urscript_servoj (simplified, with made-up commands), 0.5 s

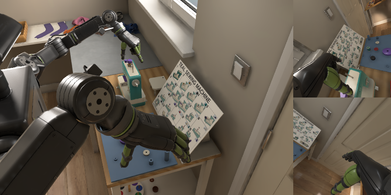R joints 8 117 32 111 -67 82 -146, 360 -334 511, 0 0 -100, 100 0 0, 96, tips 15 -12 123, 21 106 124, 4 106 125, -13 107 122, -28 104 102. L joints 52 67 -26 83 98 -82 -36, 500 409 287, 5 -8 -100, -71 70 -9, 66, tips 15 8 124, 15 -102 125, 6 -44 74, -10 -40 66, -21 -39 59. Torso joints 425. Base. Camera 261 -632 930, 22 73 -64, 96 -30 -1
right: servoj([0.1480, 2.0492, 0.5635, 1.9391, -1.1748, 1.4370, -2.5526])
right: rq_move(0)
right: set_thumb([0.015, -0.012, 0.123])
right: set_index([0.021, 0.106, 0.124])
right: set_middle([0.004, 0.106, 0.125])
right: set_ring([-0.013, 0.107, 0.122])
right: set_little([-0.028, 0.104, 0.102])
left: servoj([0.9026, 1.1667, -0.4578, 1.4536, 1.7063, -1.4240, -0.6285])
left: rq_move(80)
left: set_thumb([0.015, 0.008, 0.124])
left: set_index([0.015, -0.102, 0.125])
left: set_middle([0.006, -0.044, 0.074])
left: set_ring([-0.010, -0.040, 0.066])
left: set_little([-0.021, -0.039, 0.059])
set_torso([0.425])
set_base([0.000, 0.000, 0.0000])

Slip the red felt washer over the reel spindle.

left: servoj([0.8849, 1.1969, -0.4479, 1.5309, 1.6947, -1.3878, -0.5160])
left: rq_move(102)
left: set_thumb([0.015, -0.004, 0.124])
left: set_index([0.015, -0.094, 0.126])
left: set_middle([0.006, -0.043, 0.073])
set_base([0.000, 0.000, 0.0001])
